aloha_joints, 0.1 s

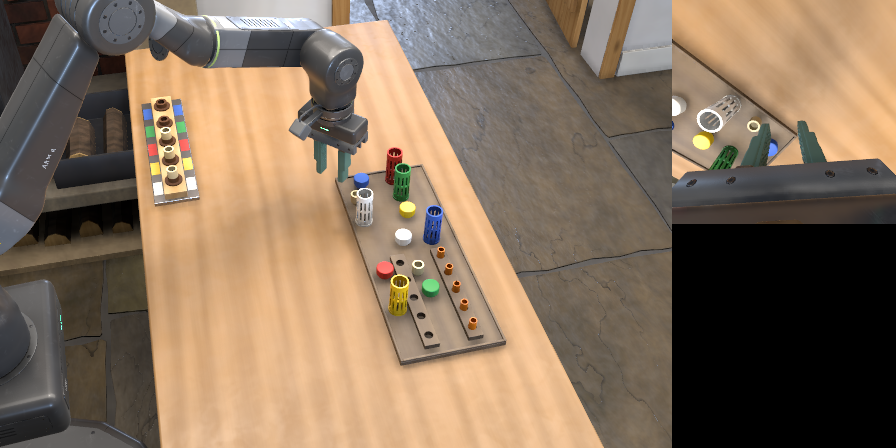R joints -20 52 60 0 69 -22, 668 158 72, 0 0 -100, -67 74 0, 33. Torso joints 448. Base. Camera 359 -895 1040, 20 68 -71, 96 -28 0
[-0.357, 0.901, 1.042, 0.004, 1.199, -0.378, 0.30, 0.448, 0.000, 0.000, 0.000]

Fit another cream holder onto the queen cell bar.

[-0.308, 0.960, 0.955, 0.003, 1.228, -0.461, 0.30, 0.448, 0.000, 0.000, 0.000]
